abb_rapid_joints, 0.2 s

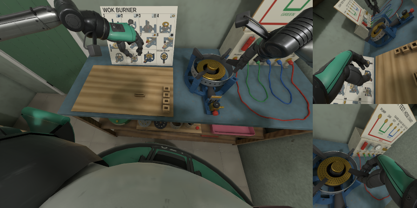R joints 59 56 -52 125 31 -96 83, 510 -220 217, 20 3 -98, 86 -49 16, 7, tips 15 36 124, 24 58 125, 6 58 125, -10 42 56, -22 42 51. L joints 108 83 -105 127 86 -38 -14, 466 212 222, 32 0 -95, -55 81 -18, 20, tips 14 -29 124, 24 -65 126, 6 -64 125, -10 -40 66, -22 -39 59. Torso joints 277. Base. Head 14 57. Camera 105 17 512, 45 13 -88, 24 -97 -2
T_ROB_R: MoveAbsJ [59.4,55.8,-52.4,124.8,31.3,-95.9,82.9], vmax, fine, tool0;
T_ROB_R: g_MoveTo 7.1;
T_ROB_R: Set_thumb [15.1,36.0,124.0];
T_ROB_R: Set_index [24.0,57.8,125.5];
T_ROB_R: Set_middle [6.4,58.4,124.9];
T_ROB_R: Set_ring [-10.0,42.3,56.1];
T_ROB_R: Set_little [-21.9,42.1,50.8];
T_ROB_L: MoveAbsJ [108.3,83.2,-104.6,126.5,86.2,-38.4,-14.4], vmax, fine, tool0;
T_ROB_L: g_MoveTo 19.9;
T_ROB_L: Set_thumb [14.5,-29.4,124.5];
T_ROB_L: Set_index [23.7,-64.6,125.8];
T_ROB_L: Set_middle [6.0,-64.1,125.2];
T_ROB_L: Set_ring [-10.0,-40.5,66.2];
T_ROB_L: Set_little [-21.7,-39.0,59.2];
Set_torso [277.1];
Set_base [0.0,0.0,0.0];
Set_head [14.2,57.2];

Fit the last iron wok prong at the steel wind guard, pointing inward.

T_ROB_R: MoveAbsJ [56.3,58.9,-54.5,122.9,27.6,-91.2,86.9], vmax, fine, tool0;
T_ROB_R: g_MoveTo 0.0;
T_ROB_R: Set_thumb [17.0,52.7,117.8];
T_ROB_R: Set_index [22.1,49.6,122.7];
T_ROB_R: Set_middle [5.9,52.3,121.7];
T_ROB_R: Set_ring [-10.1,42.5,56.0];
T_ROB_R: Set_little [-21.4,41.7,51.0];
T_ROB_L: MoveAbsJ [108.2,83.3,-104.6,126.5,86.2,-38.3,-14.5], vmax, fine, tool0;
T_ROB_L: g_MoveTo 19.7;
T_ROB_L: Set_thumb [14.5,-29.2,124.5];
T_ROB_L: Set_index [23.6,-64.6,125.7];
T_ROB_L: Set_middle [5.9,-64.9,125.3];
T_ROB_L: Set_ring [-10.0,-40.5,65.5];
T_ROB_L: Set_little [-21.5,-39.0,59.2];
Set_base [0.0,-0.1,0.0];
